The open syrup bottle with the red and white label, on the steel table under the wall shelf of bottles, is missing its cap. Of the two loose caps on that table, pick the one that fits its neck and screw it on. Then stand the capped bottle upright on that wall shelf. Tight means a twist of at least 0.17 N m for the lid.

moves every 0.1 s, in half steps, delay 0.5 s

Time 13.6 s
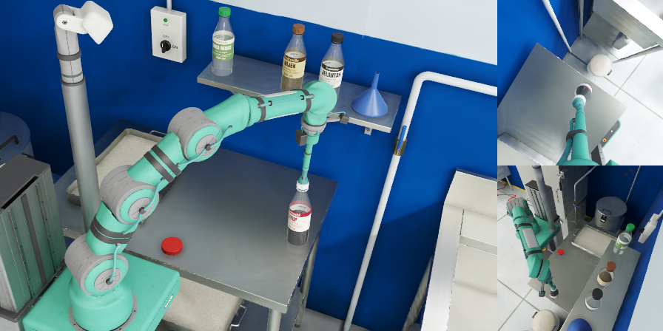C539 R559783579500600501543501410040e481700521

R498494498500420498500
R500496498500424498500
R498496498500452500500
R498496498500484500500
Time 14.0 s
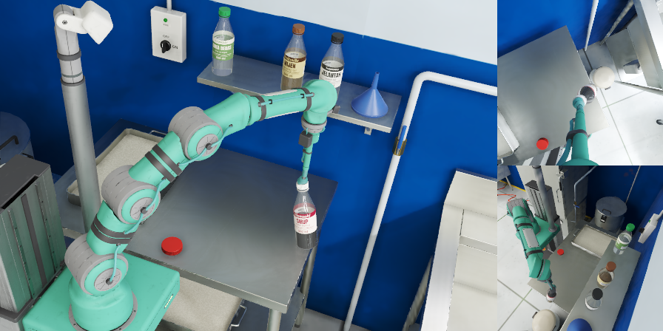C539 R559782579499600500586501449040e481700522

hold
R500494498500500498500
hold
hold
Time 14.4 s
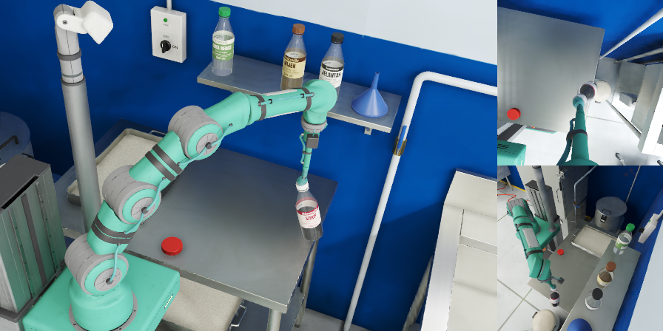C539 R558782579500600500600500503040e481699522

hold
R492492499500500502500
R484490500501500506500
R482490500501500508500
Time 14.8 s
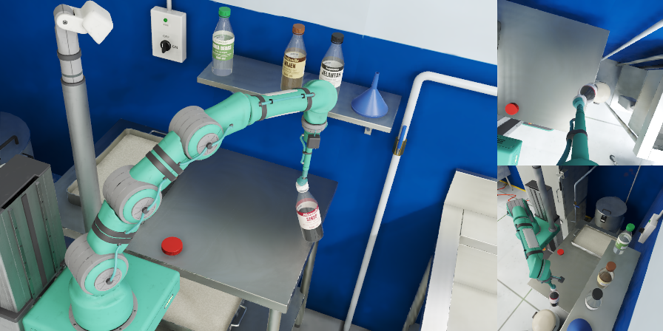C539 R559782579499600500600501507040e481699522

R480490500503500510500
R478492499503500512500
R475494497504500514500
R475494495502500514500
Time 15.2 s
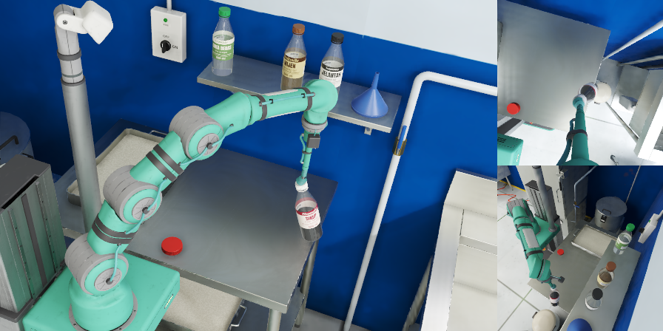C539 R557782579497600500600503507040e482699522

R477494495502500514500
R477494497504500514500
R477496497504500516500
R477492497504500514500
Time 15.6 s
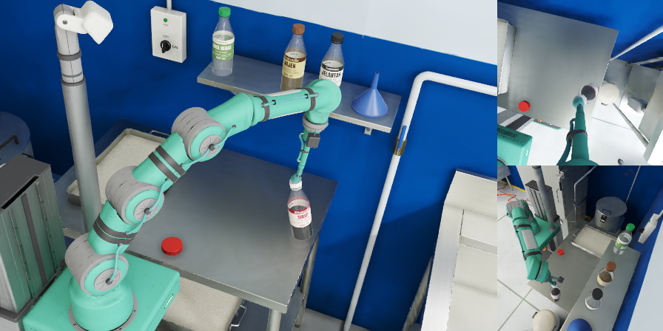C539 R553781580488599502599511507040e483700522

R477494497502500514500
R479494497501500512500
R486496498503500508500
R492494497502500504500
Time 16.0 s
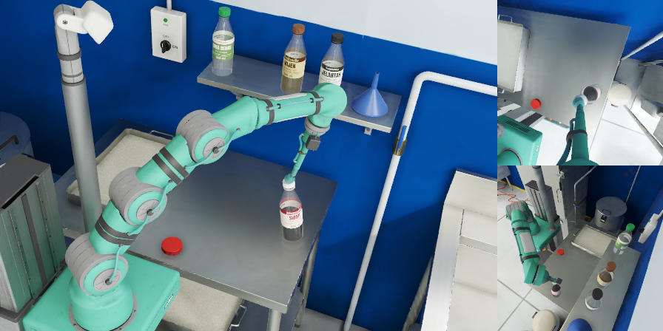C539 R548781579477597504597523507040e485702522

hold
hold
hold
hold
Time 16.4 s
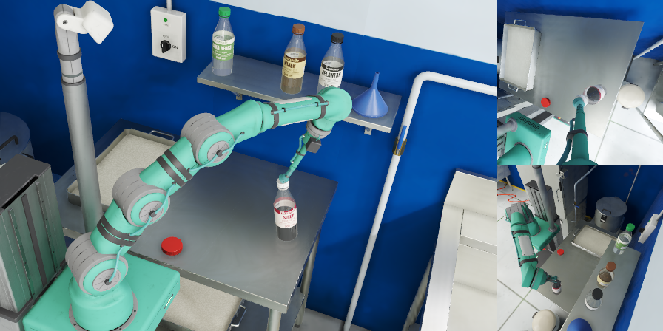C539 R544781579467594506594532508040e488704522

R500502498
R504510498
R507508495498500496500
R511504495497500492500
